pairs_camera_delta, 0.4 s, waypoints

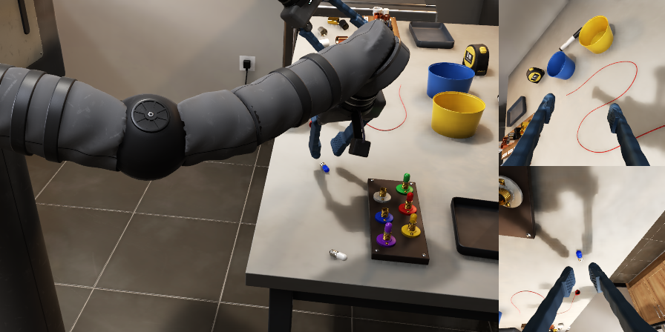R 136 -34 1002, -13 46 88, -97 11 -21, 24. L 210 -252 1190, 73 52 45, -52 84 -13, 90. Camera 547, 1 -85 -53

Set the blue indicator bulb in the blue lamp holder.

R: position x=+0 y=+27 z=+17 rotation rx=+0.0 ry=+0.6 rz=+0.3 | L: position x=+0 y=+0 z=+0
